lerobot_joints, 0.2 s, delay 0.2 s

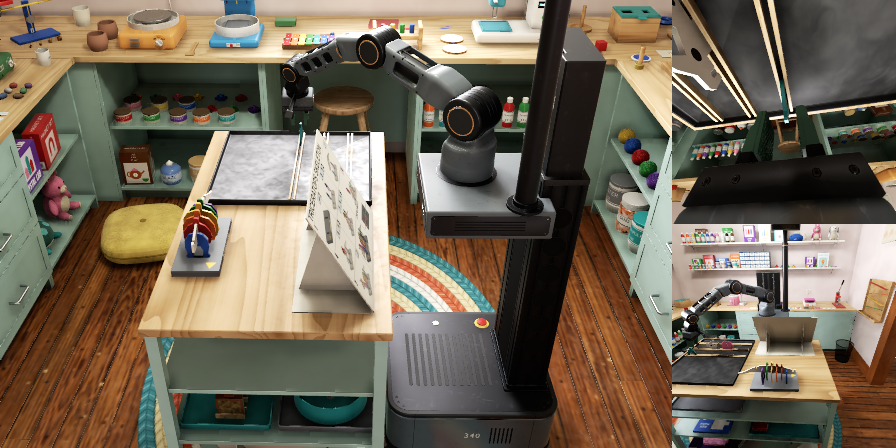R joints 39 64 56 -13 53 58, 528 -425 886, -1 -22 -98, 100 -1 0, 30. Torso joints 536. Base. Camera 362 1639 1879, 2 -83 -56, -100 -2 -1
{"j1.pos": 39.3, "j2.pos": 64.3, "j3.pos": 55.9, "j4.pos": -12.6, "j5.pos": 52.6, "j6.pos": 58.4, "grip.pos": 32, "t1.pos": 535.6, "forward.pos": 0.0, "left.pos": 0.0, "turn_left.pos": 0.0}

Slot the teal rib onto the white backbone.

{"j1.pos": 39.6, "j2.pos": 65.2, "j3.pos": 55.3, "j4.pos": -12.6, "j5.pos": 52.3, "j6.pos": 58.2, "grip.pos": 32, "t1.pos": 535.7, "forward.pos": 0.0, "left.pos": 0.0, "turn_left.pos": 0.0}
